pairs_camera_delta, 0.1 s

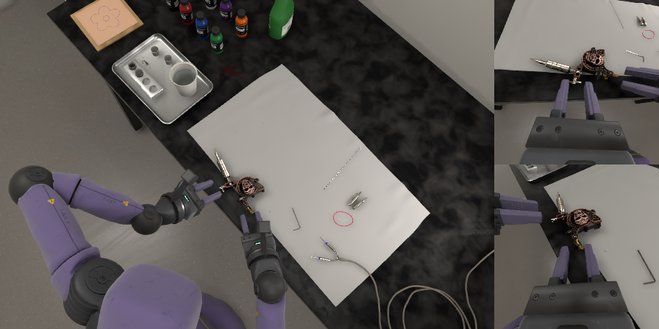R 9 126 1018, -22 -70 68, 97 -22 9, 24. L -82 60 1021, 71 -30 64, 58 77 -27, 24. Camera 1034, 1 -33 -94

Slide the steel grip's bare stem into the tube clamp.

L: position x=+3 y=-2 z=+4 rotation rx=-0.1 ry=+0.2 rz=+0.5
